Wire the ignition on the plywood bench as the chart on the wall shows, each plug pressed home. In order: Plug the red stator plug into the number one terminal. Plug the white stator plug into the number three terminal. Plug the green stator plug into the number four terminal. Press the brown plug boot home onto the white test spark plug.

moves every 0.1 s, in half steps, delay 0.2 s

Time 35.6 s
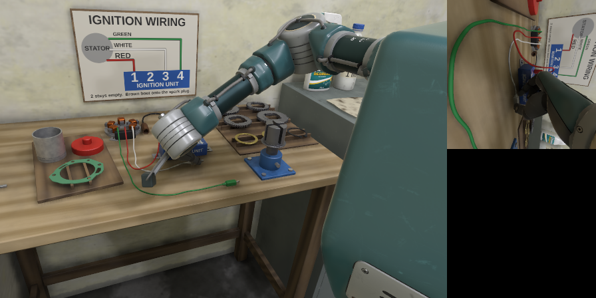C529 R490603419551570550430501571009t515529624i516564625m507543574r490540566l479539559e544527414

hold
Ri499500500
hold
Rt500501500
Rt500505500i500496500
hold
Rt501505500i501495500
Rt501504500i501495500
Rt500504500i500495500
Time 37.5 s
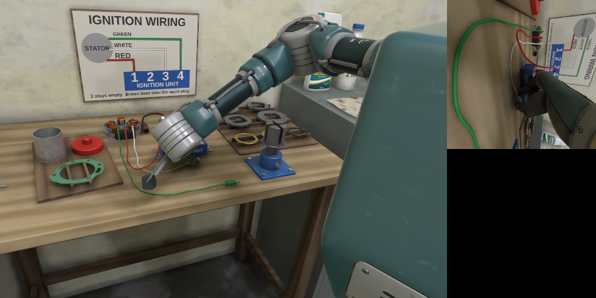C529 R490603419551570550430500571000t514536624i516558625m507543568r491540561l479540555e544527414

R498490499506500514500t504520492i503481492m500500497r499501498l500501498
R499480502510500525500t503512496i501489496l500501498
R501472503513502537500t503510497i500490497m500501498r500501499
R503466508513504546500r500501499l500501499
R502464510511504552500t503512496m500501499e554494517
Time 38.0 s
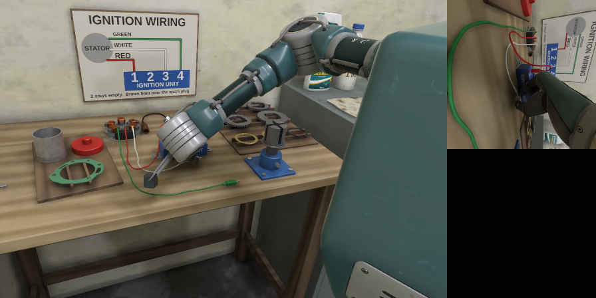C529 R490601420541574553430488571000t515536624i516558625m507544564r490541557l479541552e548527416

R502462514508506553500t502511496r500501499e557494516
R500464518503508555500r500502499e564500515
R501468521496510554500e563502513
R501470525493510552500t502512496
R498474528491510551500t502511497
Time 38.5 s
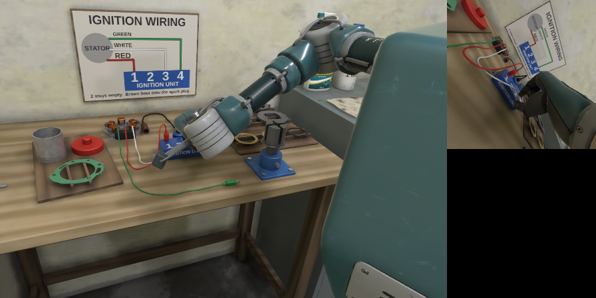C529 R490591423508582557448455573001t515536624i516558625m507545563r490543556l478542551e561527419

R497474530486512551500
R497482530482512551500
R499486530480512550500e564506502
R499492529477512549500e560502500
R498496528473512547500
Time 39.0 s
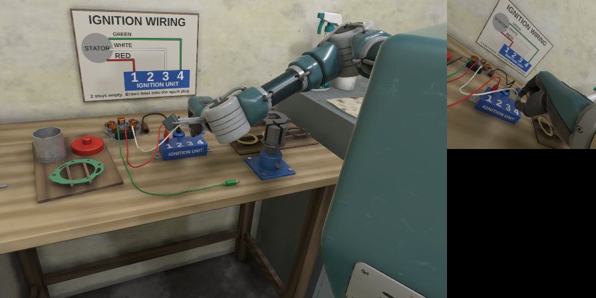C529 R489585430475584548480447582001t515536624i516558625m507545563r490543556l478542551e575529420

R497502525469510545500
R496506522467508542500
R495510520462506537500
R494514517461504535500
R496516513461504530500t502512496e546498493
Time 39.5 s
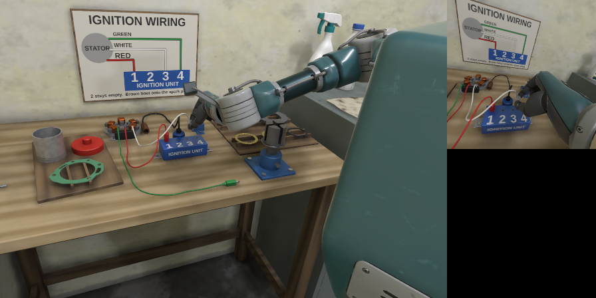C529 R487584436446579531506467594001t515536624i516558625m507545563r490543556l478542551e587531419

R497516510465502523500e538492494
R497512505472500516500t502515495i502487495
R496510503482500509500t502511496i502490496
hold
hold
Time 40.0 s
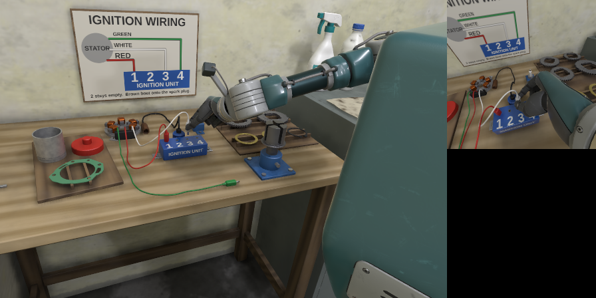C529 R487587437431571510512498599000t515536624i516558625m507545563r490543556l478542551e593531418

R498502499500500500500
hold
hold
R496504498504500500500
R497508496510500498500
R497514492514500498500
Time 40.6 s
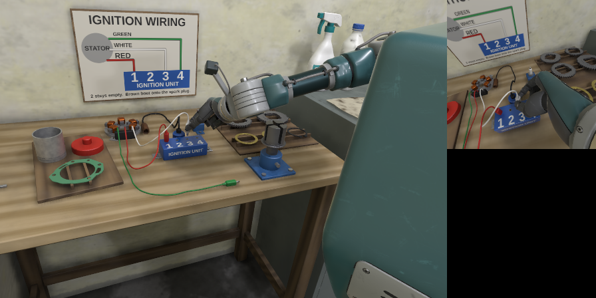C529 R486587438430571509512500599001t515536624i516558625m507545563r490543556l478542551e594531418

R495516491517500497500
R495516493512500497500
R495512496
R498508499
R498506499500500500500
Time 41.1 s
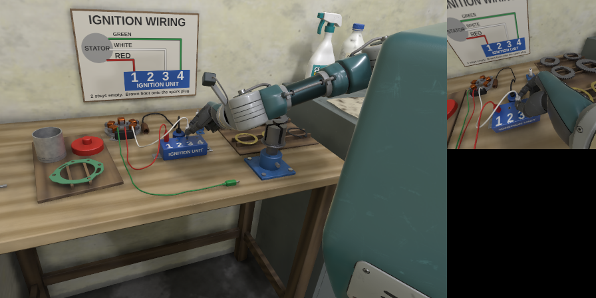C529 R486590436431570516512489599000t515536624i516558625m507545563r490543556l478542551e591533418

Rt502513496i501489497
Rt503516494i502486495
Rt503518493i502484494
Rt503520492i503480492
R498506499501500498500t504527487i505473487
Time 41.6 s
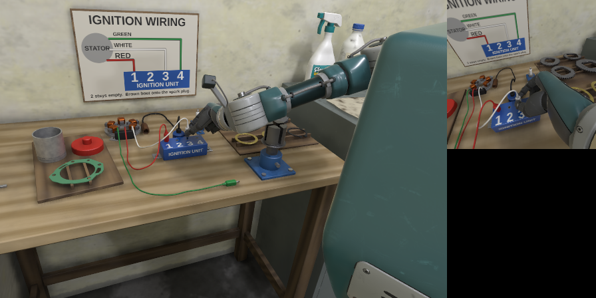C529 R486590436431570517512489599000t516537624i516558625m507545563r490543556l478542551e591534418

R496510498505500498500t504530485i506470485
R495516496509500500500t504531485
R496526494512500499500i506470484
R498530495511500496500
R497530496506500496500
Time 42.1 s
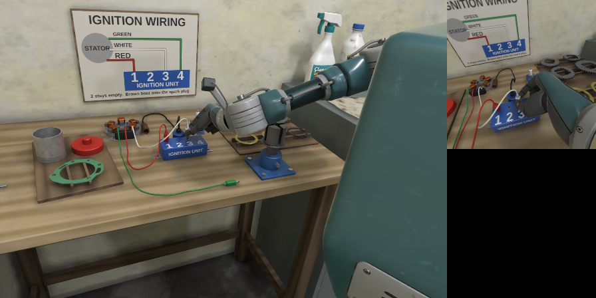C529 R486591436431569520512484598000t516538623i516558625m507545563r490543556l478542551e590535418

R496526498504500497500
Rt501528486
R497518496
hold
hold
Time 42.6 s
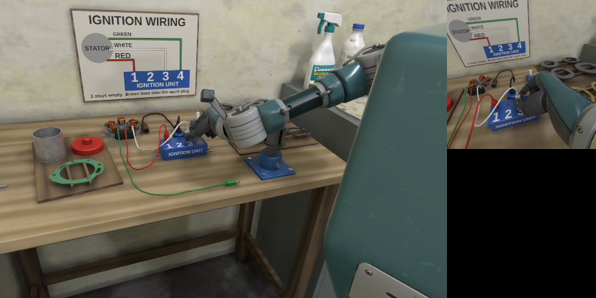C529 R486593436431568524512478597000t519539623i516559625m507545563r490543556l478542551e589537418

R498510499492500498500t499527487i506468484
R497502501487500498500
R497498501489500499500
R497496501491500500500
R497496501
Rt498521491i504474488
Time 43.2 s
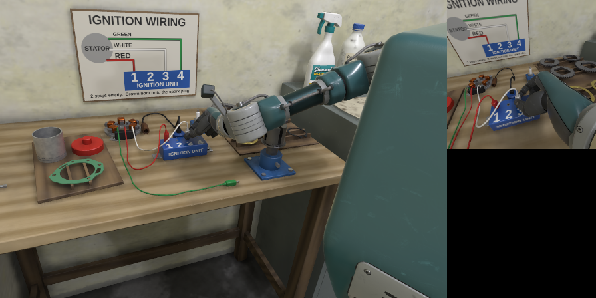C529 R486593436431570520512484598000t518539623i516559625m507545563r490543556l478542551e590536418

Rt498516494i504480492
Rt499520492i504477490
Rt500524489i502474487
Rt501527487i502472485
Rt503523490i505476489
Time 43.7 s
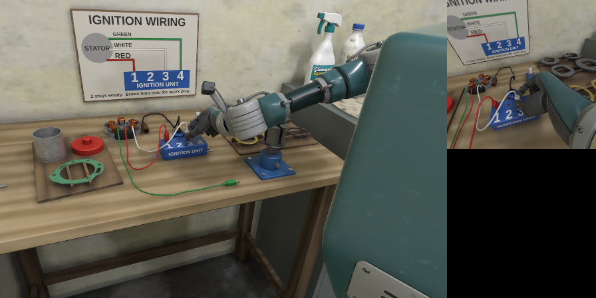C529 R486592436431570518512486598000t515537624i516558625m507545563r490543556l478542551e590535418

Rt502515494i503484493
Rt501505498i501494498
Rt500499500i500501500
Ri500501500
Rt500499500i500502500
Rt500498500i500502500
Rt500496500i500504500
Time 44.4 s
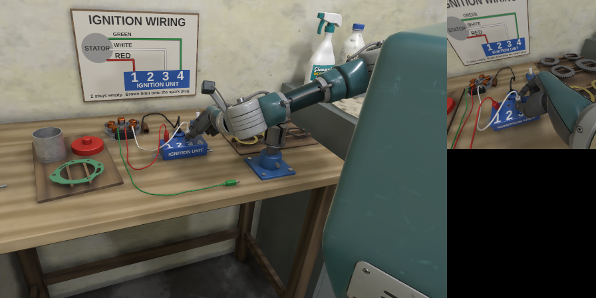C529 R486592436431570519512486598003t514535624i516561625m507545563r490543556l478542551e590535418

hold
Rt500497500i499501500m500500502r500499502l500499501
Ri499500500m500500506r500498506l501498505
Rt501498500m499499508r500499504l500499504
Rm499500505r500497504l500499503
R496502498m499501504r500498504l500500502
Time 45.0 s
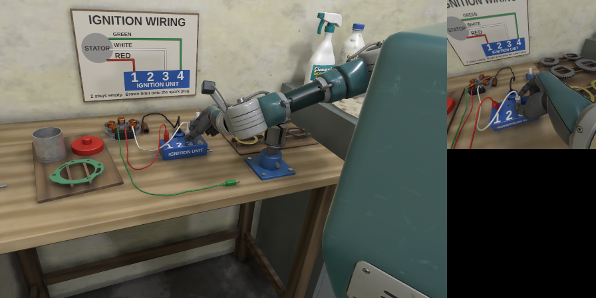C529 R486592436431570519512486598009t514531624i515564625m507544566r490541560l479540554e590535418

Rm500500502
R499500497m500500502l500500502
R504496495501500498500m500500502r500500502
R513488491504500497500m500500502r500501501l500500502
R522480482511502492500r500501501e521484499
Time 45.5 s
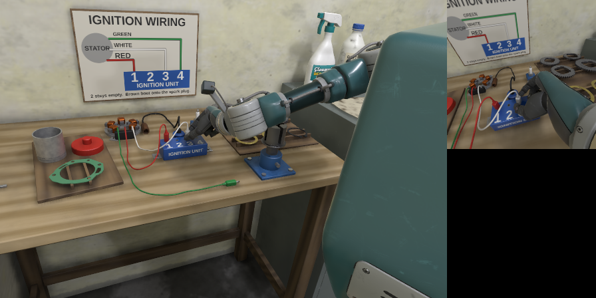C529 R487592436431570518512486598010t515529624i515564625m506544572r490539564l478540557e591535418

R531476473518504486500m500500501r500501501
R530478466525506476500m500500501
R527484462529506467500l501499501
R520488459533506460500
R519492456531506455500e448498506
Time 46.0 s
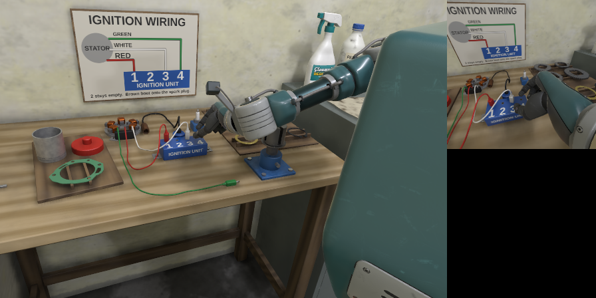C529 R494587430441575530512471595010t515529624i515564625m506544574r490540566l478540559e590534418

R519496451528504451500
R517500451522502451500
R512504461515502460500
R506506474507502472500
R505506480506502478500
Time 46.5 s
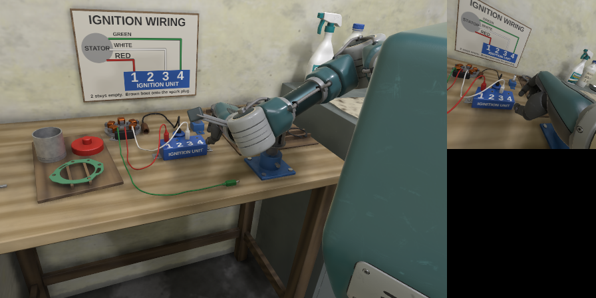C529 R501585419473582550498448585010t515529624i515564625m506544574r490540566l479539560e575534419

R501506479502500481500e476488499
R493512468500496482500e437434501
R501506476501500479500
R510504474505504467500
R519512465503504453500e378386463
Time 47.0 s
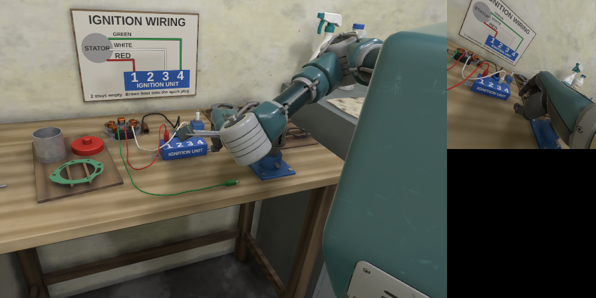C529 R502587413487584552488447584010t515529624i515564625m506544574r490540566l479539560e562527419

R512512457502502445500e378402454
R510516456497504443500e412450457
R508522460489504444500e445482471
R504522469484504446500e467494482
R501524474478504449500e481498489
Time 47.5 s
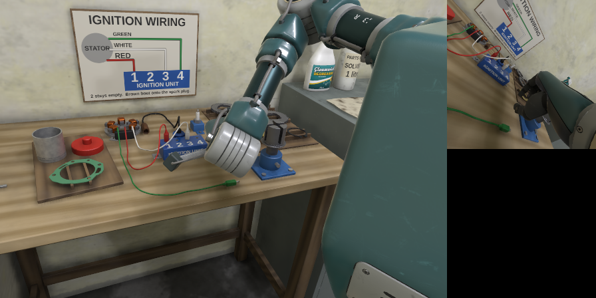C529 R508590404523582553470455584010t515529624i515564625m506544574r490540566l479539560e537510410

R498522481474506452500
R497520488472506457500
R496518494473506465500
R496514498479504474500
R494508499485502484500
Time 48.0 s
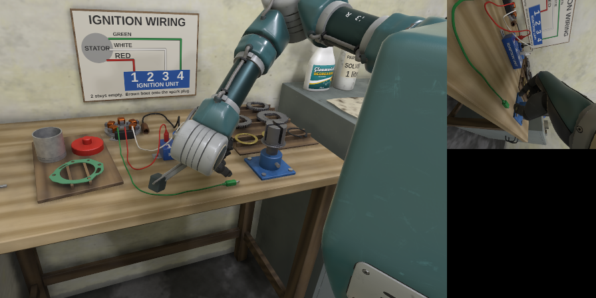C529 R510594398558574535461488591010t515529624i515564625m506544574r490540566l479539560e533511408

hold
R497502501496502498500
hold
R497502501500500500500
R496502498
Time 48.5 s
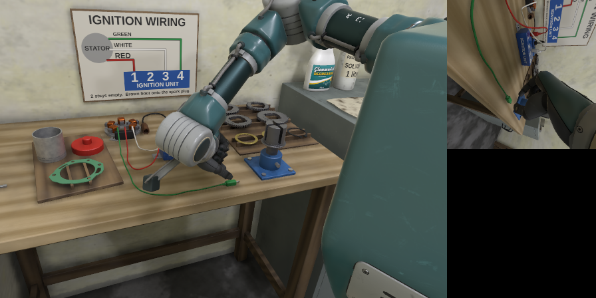C529 R510595398566571526462500593010t515529624i515564625m506544574r490540566l479539560e534511408

R498506499
R502510501
R505518504501502498500
R506526505
R505532503
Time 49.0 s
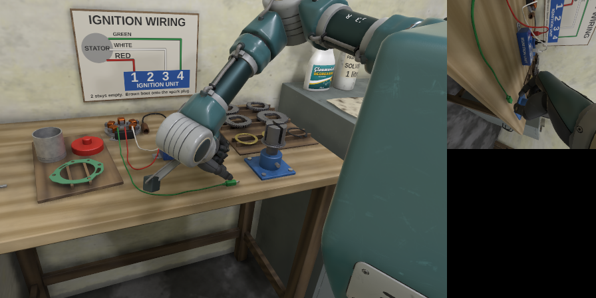C529 R511597398565571527462500592010t515529624i515564625m506544574r490540566l479539560e534512408

R504530502
R500524500
R497516501
hold
R498504499
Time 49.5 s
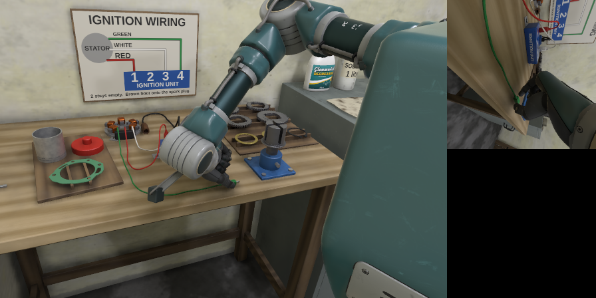C529 R512603399566570527463500593010t515529624i515564625m506544574r490540566l479539560e533517408

hold
hold
Rt500500501
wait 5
Rt500506500i500495500
hold
Rt501507500i501495500
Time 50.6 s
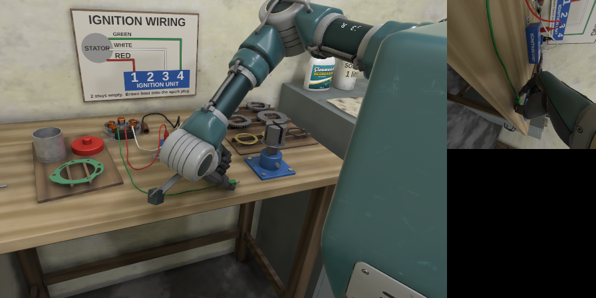C529 R512603399566570526463500593008t515530625i515563625m506544574r490540566l479539560e533517408

R496502498t501506500i501494500
Rt500502500i500497500
Rt501510496i502489496m500500499r500500499l500500499
Rt502518492i503482492m500500497r500500497l500500497
Rt502517493i503484493l501500497
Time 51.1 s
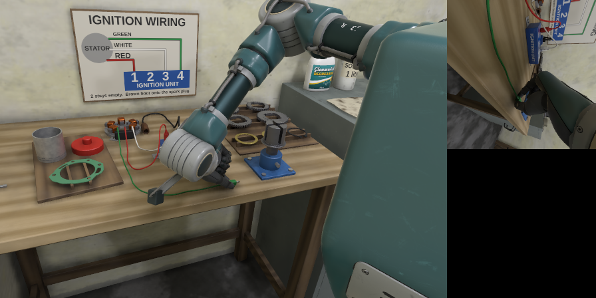C529 R512603398566570527463500593001t515536625i516559626m506544574r490540566l479539559e533517408

Rt501512496i502489496m500500497r500500497
Rm500500497r500500497l501501497
Rm500500497
Rm500500497r500500497l500500498
Rm500500497r500500497l500500498
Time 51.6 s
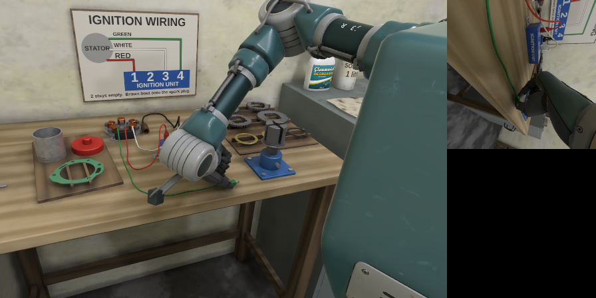C529 R512603398566570527463500593000t515536624i516558625m506544569r491540561l479540555e533517408

hold
R497498501504500502500m500500497r499501497l500501498
R497494501509500509500e504490502
R497486501517498519500
R497478505525496527500m500501498r500501499l500501499
R497472512529496536500
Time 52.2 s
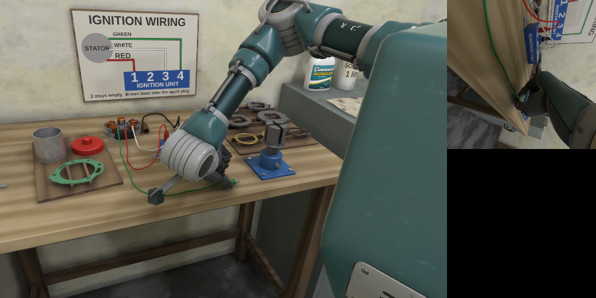C529 R512602399563572529463495593000t515536624i516558625m507544565r490541557l479540552e532516408

R493470519528496543500e516484508
R489470528526498548500r500502499e523484511
R485470535520498550500e534482517
R483470545515500552500e549480523
R480470550511502552500
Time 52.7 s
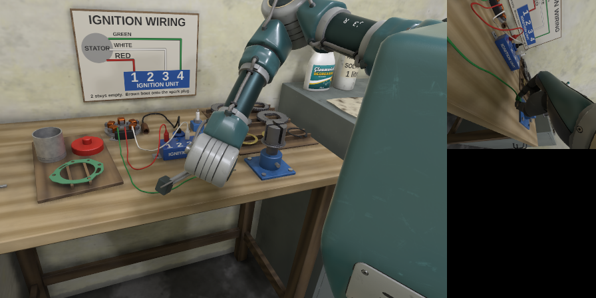C529 R510595404535580549468461587000t515536624i516558625m507546563r490543556l478541551e536512410

R477472558507502554500
R475476561503502555500e583500531
R474478563496502554500t502513496i502488496e606514538
R473480565492502554500t502515495i502485495e617532534
R474486563487502554500t503518494i503483493e620546527
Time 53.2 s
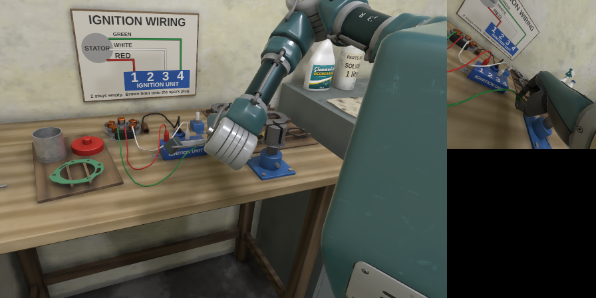C529 R503588418497584554492446584000t515536624i516558625m507546563r490543556l478541551e553511417

R476494559484502552500t503520492i503480491e617548519
R478496554480500550500t503522491i504478490e613548510
R479500548475498548500t504525489i505476489
R483504540469498545500
R484508532467496542500e588524492
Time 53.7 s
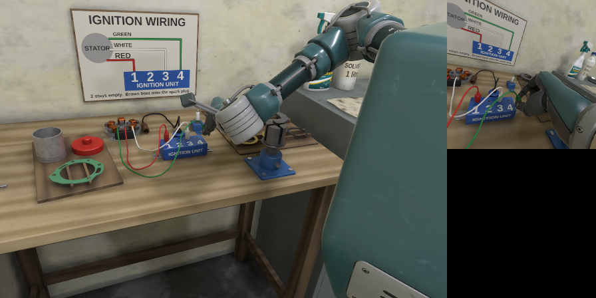C529 R496585432459581543516460590000t515537624i516558625m507546563r490543556l478541551e579521420

R488512525465496536500t503524490e578518491
R491514518466496530500
R493510510473496520500
R496510505481496511500
R496504503490498506500t503521491i504479491m500500499
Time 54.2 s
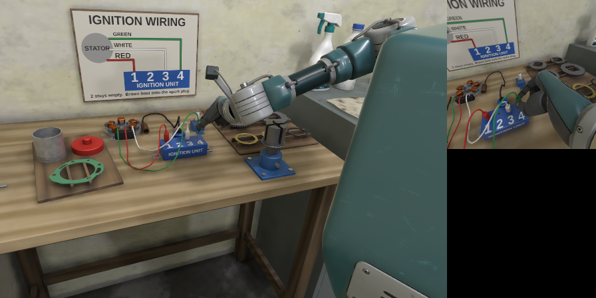C529 R493587439434572520522493597000t515537624i516558625m507546563r490543556l478541551e593525419

Rt502513495i502487495
R496502498t502510497i502489497
hold
Ri502489496
Rt502512496
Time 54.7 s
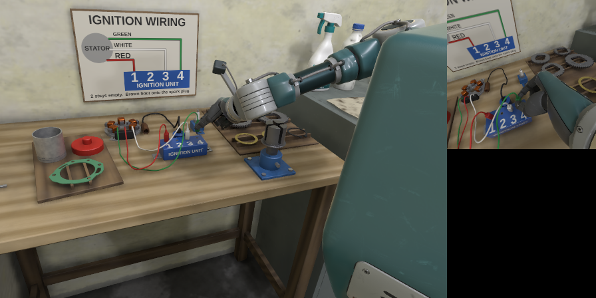C529 R493587439431570515521500598001t515536624i516558626m507546562r490543556l478541551e595525418

hold
R497506501
R497512501
R497516501
R500518500
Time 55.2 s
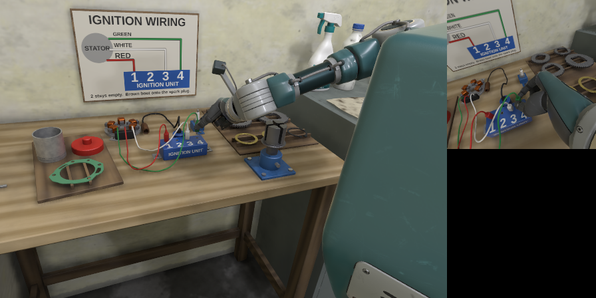C529 R492588439431571515521500598001t515536624i516558625m507545562r490543556l478541551e594525418

R500516500
hold
R497506501
R496506500t501514495i502486495
Rt501516494i502484494
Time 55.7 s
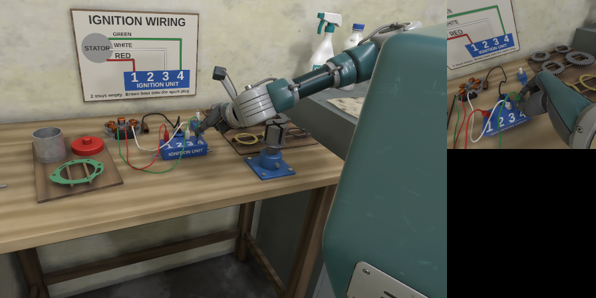C529 R493590439431570515521500598000t516536624i516558625m507545562r490543556l478541551e594526418

Rt501519493i503482492
Rt502521492i504479491
R498506499503500499500t503530486i506471485m500500501
R497510496506500496500t503531485i506470484
R496516494511500496500t503532485
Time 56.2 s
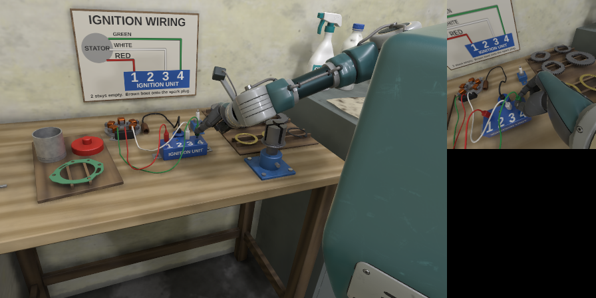C529 R493590439431570515521500598000t516537624i516558625m507545562r490543556l478541551e594526418

R496524494513500495500t503531485i506469484e496524498
R498530495512500497500e499528497
R498532495508500497500e504526497
R497530496504500495500e505518498
hold
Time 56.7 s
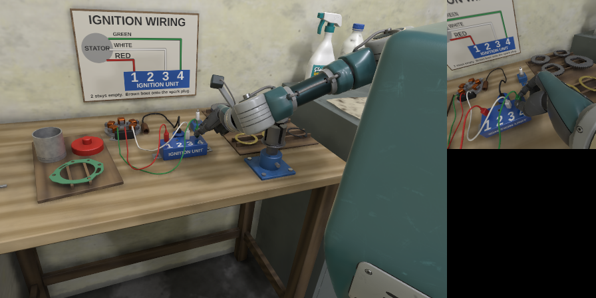C529 R493592438432569522521490597000t517538624i517558625m507545563r490543556l478541551e592531419

hold
hold
R498512499492500498500
R499504502489500499500
R498500504489500499500
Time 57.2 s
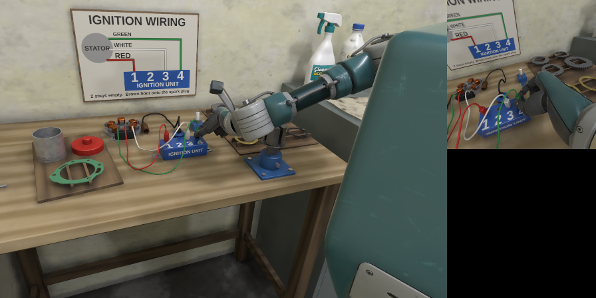C529 R493593439432570523521489597000t518539624i516559625m507545563r490543556l478541551e592531418

R497498501491500500500
R497498501
hold
Rt502524489i504475488m500500499
Rt501517494i502483493r500500499l500501499
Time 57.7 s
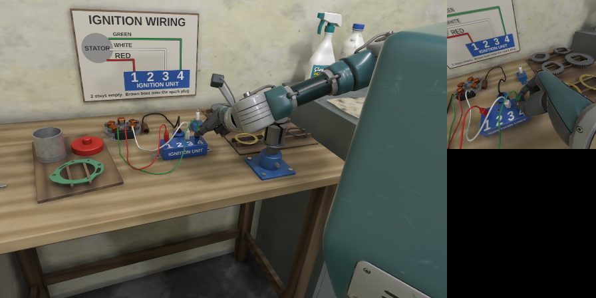C529 R493592439432571518521495598000t516538624i516558625m507545563r490543556l478541551e593530418

Rt501514495i502485494
Rt500507498i501492498
Rt501501500i501500500m500500501r500500501l500499501
Rt501500500i501501500r500500501
Rt500499500i500501500
Rt500499499i500501499
Rt500498499i500502499
Rt500491500i500509500m500498503r500499502l501499502
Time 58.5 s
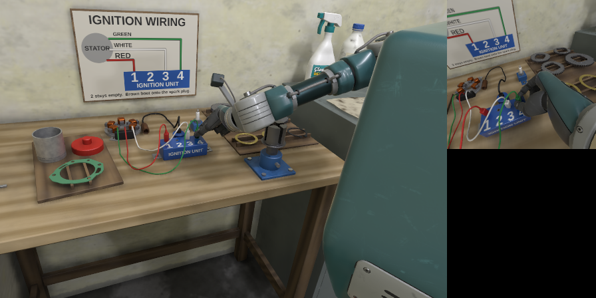C529 R493592439432571518521495598003t516535624i516561626m507545563r490543556l478541551e594530418

Rt499491500i499509500m500500504r500498506l501498503
Ri499505500m500498508r500499505l501499505
Rt499497500m500499507l500499503
Rm500500505r500500502
R497504501m500500502r500500502l500500502
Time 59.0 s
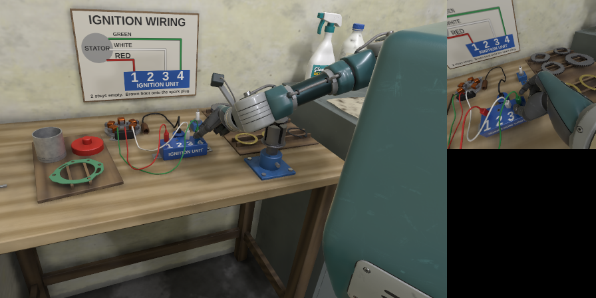C529 R493592439432571518521495598015t515526624i515569625m507544570r490541561l479540555e594530418

Rm499500502
R498504499r500500502
R499496497l500500502
R501484494
R503466490499498497500r500499501
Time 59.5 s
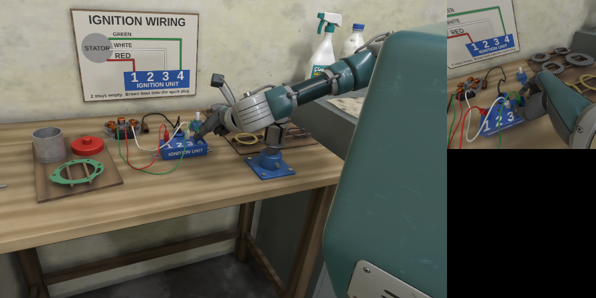C529 R493592439432571518521495598016t515525624i515569625m506543574r490541564l478540558e594530418

R502448486499496493500l501500501
R497436479498492486500r500499501
R490432475496488476500e506458501
R483440472495482464500
R474450472494476457500
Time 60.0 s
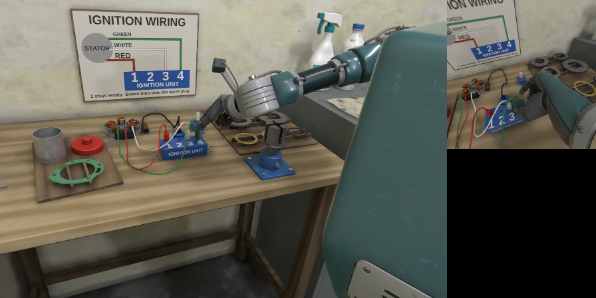C529 R494581435436575515517495598016t515525624i515569625m506543574r490540566l479539560e596524418

R469460472491470454500
R464464469490468455500
R461466466489464459500
R457468464488462461500
R454472462486460464500
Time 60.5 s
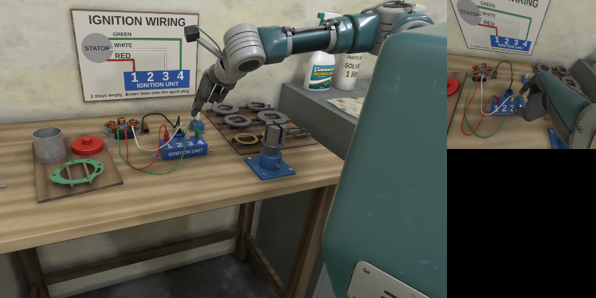C529 R489570427466594498492500600016t515525624i515569625m506543574r490540566l479539560e585514420

R451476459484458468500e446468496
R449480458483454472500
R448482457484452474500
R446486456484452479500
R444490455482450482500
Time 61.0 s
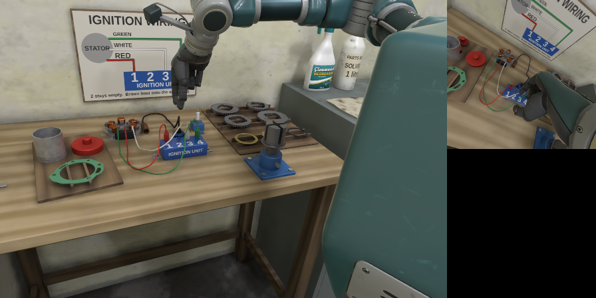C529 R479563416498597478459519589016t515525624i515569625m506543574r490540566l479539560e569507419

R444492455482450487500
R442496454482448491500
R445498453482448496500e456510490
R445502453482448500500e459512489
R448504457481450507500
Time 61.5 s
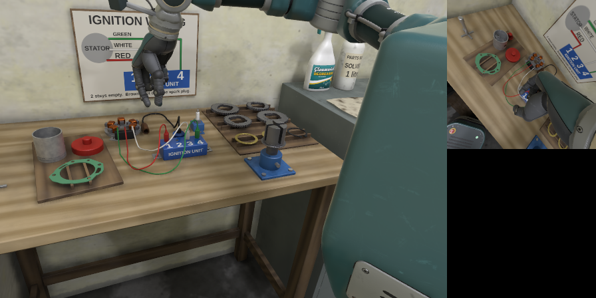C529 R466560404523592468429538559016t515525624i515569625m506543574r490540566l479539560e552508416

R448508457482450509500
R450512460484450515500
R454514462485450517500
R459516465485450522500
R461518466486452524500
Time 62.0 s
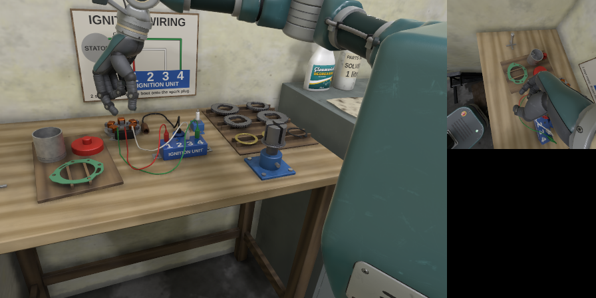C529 R454561393531589467409538516016t515525624i515569625m506543574r490540566l479539560e541515412

R466520470488454530500
R470522474489458532500
R475526479492460536500e507542503
R478528481492462539500
R485530486492464539500
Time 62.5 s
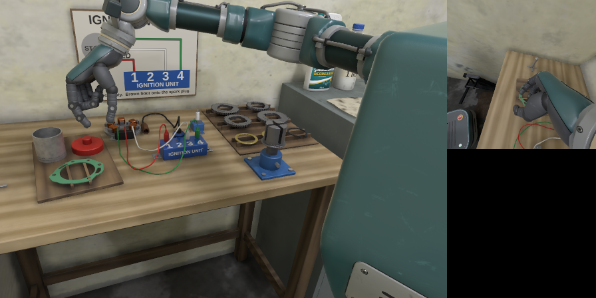C529 R445565386522592468404514475016t515525624i515569625m506543574r490540566l479539560e537526411

R491530491493468537500
R493526497497476530500
R496518498499486521500
R496512498498492513500
R498506499499496506500
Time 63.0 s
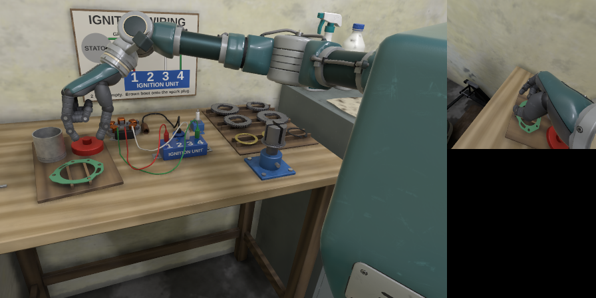C529 R442571383502594467415485450016t515525624i515569625m506543574r490540566l479539560e540537411

hold
hold
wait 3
R495504502
hold
hold
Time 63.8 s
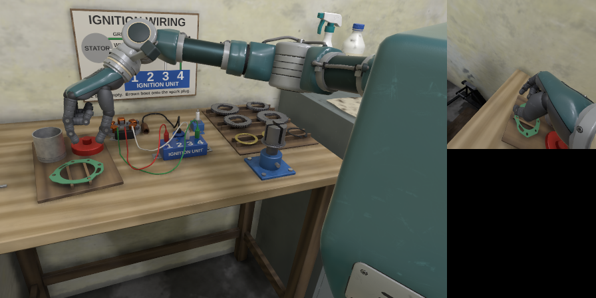C529 R442572383499594467417481448016t515525624i515569625m506543574r490540566l479539560e540538411

hold
B501499498
B506496494
B515488488
B527479480
B538468470
